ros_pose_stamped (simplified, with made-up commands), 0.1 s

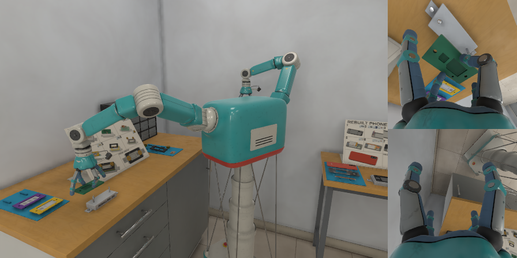R 319 -344 263, 0 0 -100, 0 100 0, 126, tips 0 -73 123, 72 0 123, 0 72 123, -72 0 123. L 119 759 85, -1 0 -100, -88 -48 1, 42, tips 0 27 122, 80 0 120, 0 -28 122, -75 0 122. Base. Camera -831 907 536, 79 -55 -26, -58 -82 -2
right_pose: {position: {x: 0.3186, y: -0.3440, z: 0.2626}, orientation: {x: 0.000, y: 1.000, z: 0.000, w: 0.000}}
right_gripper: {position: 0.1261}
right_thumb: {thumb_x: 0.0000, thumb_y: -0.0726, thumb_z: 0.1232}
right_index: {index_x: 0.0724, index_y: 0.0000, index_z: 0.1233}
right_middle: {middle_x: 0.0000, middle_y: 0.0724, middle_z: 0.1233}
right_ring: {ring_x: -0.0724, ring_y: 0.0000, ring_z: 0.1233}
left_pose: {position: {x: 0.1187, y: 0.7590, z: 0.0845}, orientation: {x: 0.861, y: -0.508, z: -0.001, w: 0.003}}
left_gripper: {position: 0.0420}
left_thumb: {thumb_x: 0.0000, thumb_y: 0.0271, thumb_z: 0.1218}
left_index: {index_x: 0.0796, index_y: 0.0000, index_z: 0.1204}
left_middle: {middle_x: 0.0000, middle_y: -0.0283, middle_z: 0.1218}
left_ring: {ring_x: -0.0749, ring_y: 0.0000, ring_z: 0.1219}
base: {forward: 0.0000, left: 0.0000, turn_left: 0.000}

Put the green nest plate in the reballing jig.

right_pose: {position: {x: 0.3185, y: -0.3440, z: 0.2626}, orientation: {x: 0.000, y: 1.000, z: 0.000, w: 0.000}}
right_index: {index_x: 0.0723, index_y: 0.0000, index_z: 0.1233}
left_pose: {position: {x: 0.1161, y: 0.7537, z: 0.0834}, orientation: {x: 0.861, y: -0.509, z: -0.001, w: 0.003}}
left_gripper: {position: 0.0272}
left_thumb: {thumb_x: 0.0000, thumb_y: 0.0149, thumb_z: 0.1167}
left_index: {index_x: 0.0793, index_y: 0.0000, index_z: 0.1205}
left_middle: {middle_x: 0.0000, middle_y: -0.0097, middle_z: 0.1144}
left_ring: {ring_x: -0.0747, ring_y: 0.0000, ring_z: 0.1219}
